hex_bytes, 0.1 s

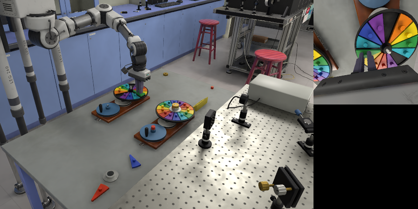R -76 604 1133, 0 100 0, -78 0 62, 10. Base. Camera 693, 1 52 85, 100 -2 0

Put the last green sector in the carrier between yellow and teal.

7FD801827800800800EEF800800800
